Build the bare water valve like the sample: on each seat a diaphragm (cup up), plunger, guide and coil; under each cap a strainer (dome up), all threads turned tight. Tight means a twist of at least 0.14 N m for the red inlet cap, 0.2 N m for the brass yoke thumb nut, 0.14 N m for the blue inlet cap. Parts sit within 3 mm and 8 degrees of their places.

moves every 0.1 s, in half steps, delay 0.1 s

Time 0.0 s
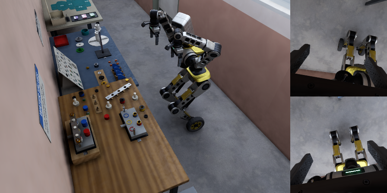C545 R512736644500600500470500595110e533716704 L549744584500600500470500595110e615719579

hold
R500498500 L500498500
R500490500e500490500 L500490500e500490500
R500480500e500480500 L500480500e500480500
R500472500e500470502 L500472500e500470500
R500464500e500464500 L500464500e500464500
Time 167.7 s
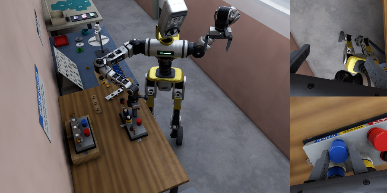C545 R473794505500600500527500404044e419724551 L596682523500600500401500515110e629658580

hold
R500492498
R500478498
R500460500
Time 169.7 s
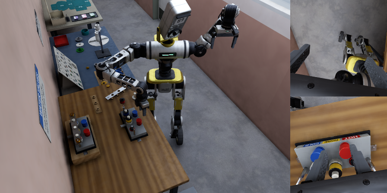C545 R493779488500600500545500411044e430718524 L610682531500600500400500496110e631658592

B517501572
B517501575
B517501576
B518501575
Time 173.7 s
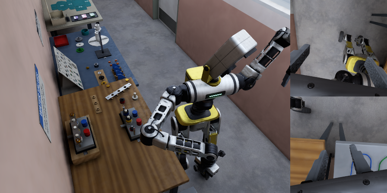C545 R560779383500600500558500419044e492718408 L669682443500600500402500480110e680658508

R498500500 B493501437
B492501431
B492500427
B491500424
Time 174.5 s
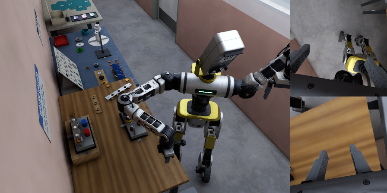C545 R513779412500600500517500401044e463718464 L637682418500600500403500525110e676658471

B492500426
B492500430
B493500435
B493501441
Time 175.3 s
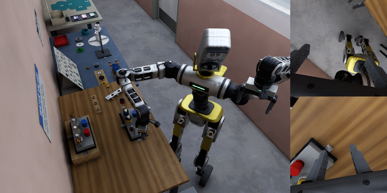C545 R488779449500600500481500402044e460718515 L606682409500600500418500558110e661658445

B498500482
B499500491
R500500498 L502500500
hold
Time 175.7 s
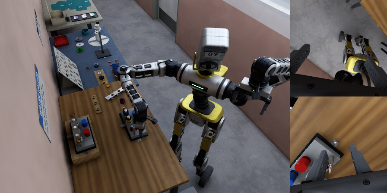C545 R486779452500600500477500403044e461718519 L603682409500600500421500561110e659658443

hold
hold
R493498523500502500497
R487498551500504500497
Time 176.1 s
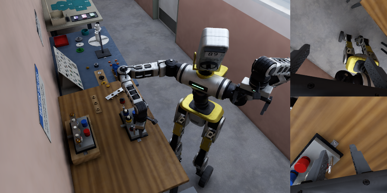C545 R485779455500600500476500403041e460718521 L603682409500600500420500561110e659658443

R479502576500514500500
R475508593500524500500
R474510601500530500500
R476510602500534500500
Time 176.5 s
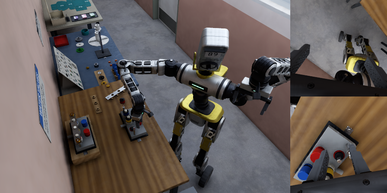C545 R480780476500600500458500409041e460719542 L603682409500600500420500561110e659658443

R476512602500536500500
R478512602502538500500
R480510602502538500500
R480510602502538500500
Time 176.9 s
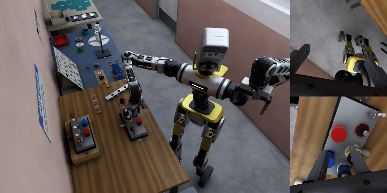C545 R476782496500600500437500423041e468720568 L603682409500600500420500561110e659658443

R484512603500538500500
R486512603500538500500
R487512605502538500500e587498589
R490512604502538498500e592500581
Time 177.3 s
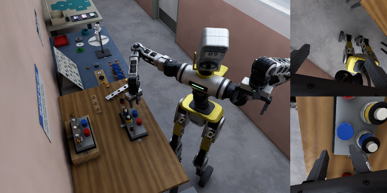C545 R473785519500600500417500445041e486719589 L603682409500600500420500561110e659658443

R494510604500538500500e600496566
R496512604500538500500e603490559
R498514605500536500500e601488544
R498512601502530500500e592492533
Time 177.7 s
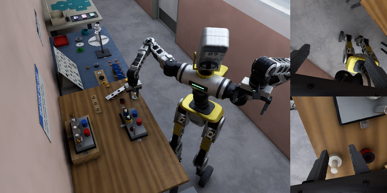C545 R472788543500600499404500471041e509717603 L603682409500600500420500561110e659658443

R501510583502520500500
R502508561500512500500
R502504533
hold
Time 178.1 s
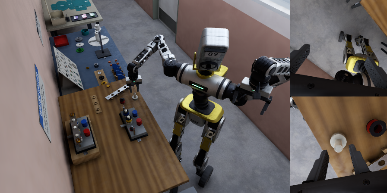C545 R472789556500600499402500481041e521716606 L603682409500600500420500561110e659658443

hold
R500500500
R500504500
R500524500
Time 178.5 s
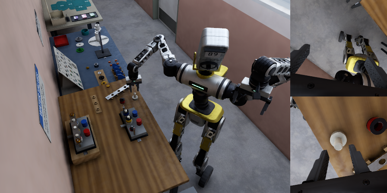C545 R472790556500600500402500481041e521716606 L603682409500600500420500561110e659658443

R500544500
R500550500e486514498
R500544500
R500524500
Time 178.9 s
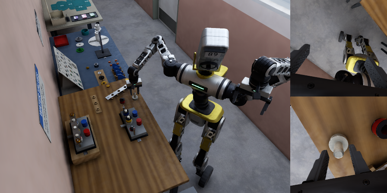C545 R472800557500600500402500481041e518718605 L603682409500600500420500561110e659658443

R500508500
hold
R500500500500500500472
hold
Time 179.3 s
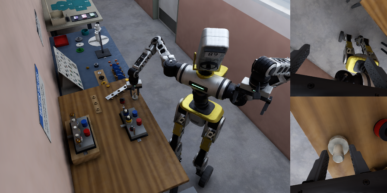C545 R472801557500600500402500481039e518718605 L603682409500600500420500561110e659658443

hold
hold
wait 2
R500482486
R498462469502498500500
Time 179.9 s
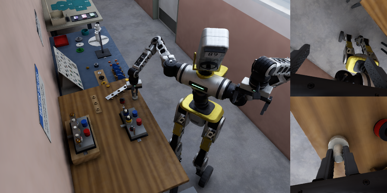C545 R472799555500600500402500481019e517718605 L603682409500600500420500561110e659658443

R498452443502490500500
R497450419500482500500
R497452409498474500500e425514473
R497454407500470498500e416516466
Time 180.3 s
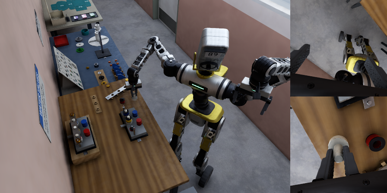C545 R471790542500600501404500471019e505718601 L603682409500600500420500561110e659658443

R497456407500470500500
R497458405500468500500
R497460403498468500500
R497462403498468500500
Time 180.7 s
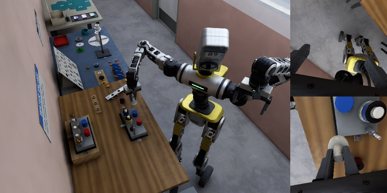C545 R471780521500600501414500449019e485719588 L603682409500600500420500561110e659658443

R497464403500468500500
R496468400500468500500
R496474398500468500500
R496482398498468500500
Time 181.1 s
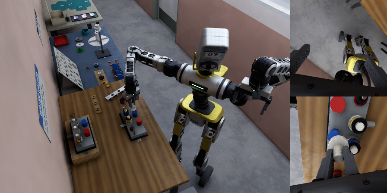C545 R470772499500600501429500429019e468719568 L603682409500600500420500561110e659658443

R496496400498470500500e459490401
R497514407500474500500e469492405
R499532435500480500500
R500542468498488500500
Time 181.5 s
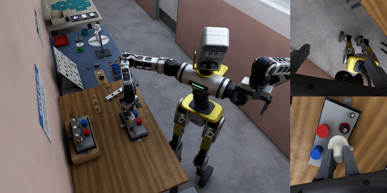C545 R469773478500600501446501416019e461718548 L603682409500600500420500561110e660657443

R499528490
R498510498
R500502500
hold
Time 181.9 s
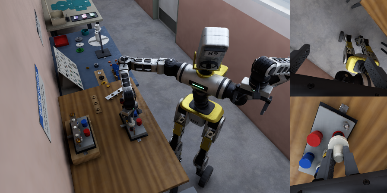C545 R469778475500600500449500414019e461719547 L603682409500600500420500561110e660657443

R500502502
R500518502
R502536500
R500546500
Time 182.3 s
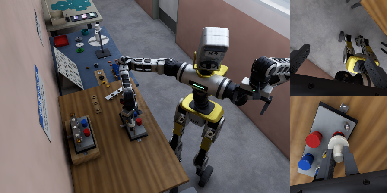C545 R469783475500600500449500414019e461720547 L603682409500600500420500561110e660657443

R500546500
R500538500
R500528500500498500500
R500516500500484500500
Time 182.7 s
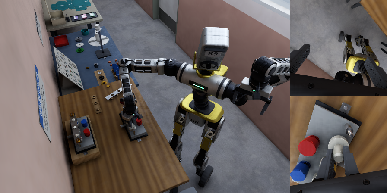C545 R469791475500600500449500414019e461723546 L603682409500600500420500561110e660657443

R500506500500470500500
R500502500500464502500
R500504500500462502500
R500504500500462500500
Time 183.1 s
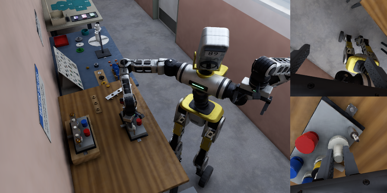C545 R469792475500600500473500404019e461723546 L603682409500600500420500561110e660657443

R500502500500466500500e498492498
R500500500500478500500
hold
hold
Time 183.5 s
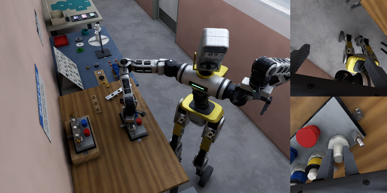C545 R469792475500600500490500400019e461722545 L603682409500600500420500561110e659658443

hold
R500502500500500500510
hold
R500496500
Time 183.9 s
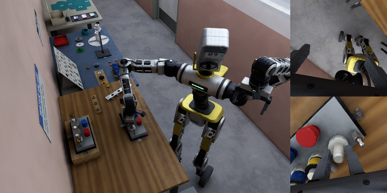C545 R469792475500600500490500400029e461722545 L603682409500600500420500561110e659658443

R500474500
R500450500500498500500
R500424500500486500500
R499408506500470500500
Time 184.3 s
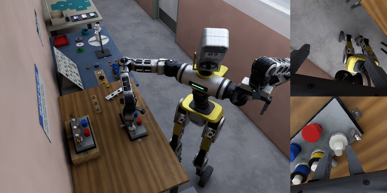C545 R469782475500600500495500400029e461720547 L603682409500600500420500561110e659658443

R489418535502450500500
R481440564502432500533
R474470585500418500500
R470496597500410500500
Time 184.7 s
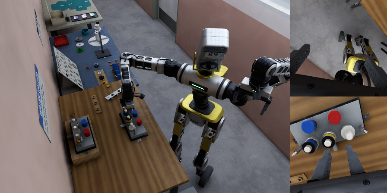C545 R465768488500600500543500410061e465717560 L603682409500600500420500561110e659658443

R470512599502406500500
R472520597502404500500
R473526595502404498500
R471532595500406500500
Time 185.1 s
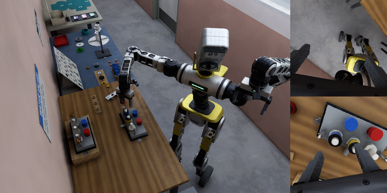C545 R459772510500600500592500460062e476719579 L603682409500600500420500561110e659658443

R471536593500406500500e562508565 Le502500500
R473540591500404500500e559510555
R473544589500404500500e556502546
R474550587502406500500e549498537
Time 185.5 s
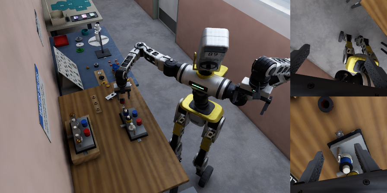C545 R453781530500600500595500531062e490720592 L603682409500600500420500561110e659658443

R474556583502412500500e539498526
R477560576500422500500e530496518
R484556554500444500500e517498508
R492548531500468502500
